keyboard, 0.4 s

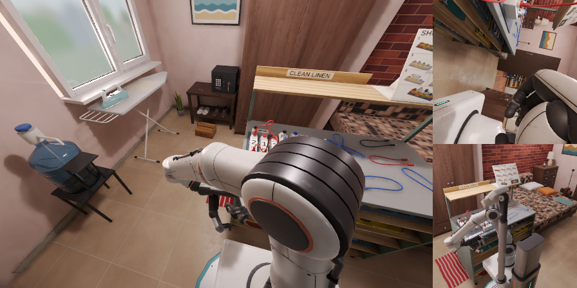R 72 546 161, 35 46 -81, 92 -1 39, 16, tips 24 40 155, 25 93 156, 9 62 105, -14 57 94, -30 56 84. Base. Head 14 43. Camera 1541, 0 69 73, 100 0 0

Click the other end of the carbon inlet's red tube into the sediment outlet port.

> d35 r8 s9 i2 e25 j2 x1
